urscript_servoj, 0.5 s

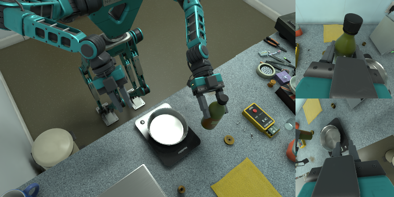R joints -42 130 48 98 -85 50 -112, 582 -275 170, 64 8 -76, -27 -90 -33, 24. L joints 105 -4 -122 40 -106 21 -124, 770 -42 166, 88 -31 -36, -33 -94 0, 53. Torso joints 133. Camera 911 -454 782, -42 35 -84, 58 81 5
servoj([-0.7306, 2.2730, 0.8358, 1.7039, -1.4792, 0.8801, -1.9578]) # right
rq_move(189) # right
servoj([1.8409, -0.0727, -2.1365, 0.7027, -1.8475, 0.3718, -2.1615]) # left
rq_move(110) # left
set_torso([0.133])

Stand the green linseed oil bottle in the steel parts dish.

servoj([-0.7305, 2.2738, 0.8358, 1.7040, -1.4795, 0.8802, -1.9568]) # right
servoj([1.9052, -0.1457, -2.1173, 0.8759, -2.0163, 0.3914, -1.9434]) # left
rq_move(137) # left
